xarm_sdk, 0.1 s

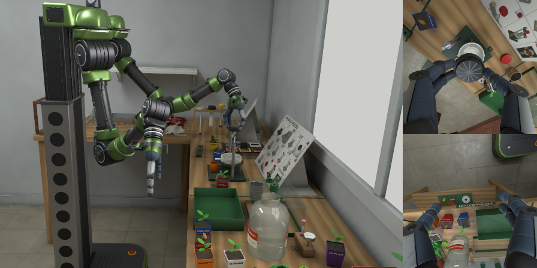R 333 -546 982, 0 0 -100, 3 100 0, 108, tips 0 -63 145, 12 62 147, -12 62 147. L 670 1 1039, 0 0 -100, 64 -77 0, 48, tips 0 32 145, 12 -33 147, -12 -33 147. Base. Camera 433 -1623 1451, 5 96 -27, 100 -4 3
right.set_servo_cartesian([333.4, -546.4, 982.2, 179.9, -0.2, 178.1])
right.set_gripper_position(726)
right.move_thumb(0.0, -63.2, 145.2)
right.move_index(11.5, 61.5, 146.7)
right.move_middle(-11.5, 61.7, 146.5)
left.set_servo_cartesian([669.8, 1.4, 1038.9, -179.9, 0.2, 39.9])
left.set_gripper_position(325)
left.move_thumb(0.0, 32.4, 145.4)
left.move_index(11.5, -33.1, 146.7)
left.move_middle(-11.5, -32.7, 146.9)
base.move(0.0, 0.0, 0.0)

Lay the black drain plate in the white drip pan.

right.set_servo_cartesian([333.6, -546.2, 982.3, 179.9, -0.2, 178.1])
right.set_gripper_position(729)
right.move_thumb(0.0, -63.9, 145.1)
right.move_index(11.5, 62.1, 146.5)
right.move_middle(-11.5, 62.3, 146.4)
left.set_servo_cartesian([658.6, -17.2, 975.1, -179.9, 0.2, 38.6])
left.set_gripper_position(225)
left.move_thumb(0.0, 19.7, 142.6)
left.move_index(11.5, -22.1, 144.8)
left.move_middle(-11.5, -21.8, 144.9)
base.move(0.1, -0.2, 0.0)
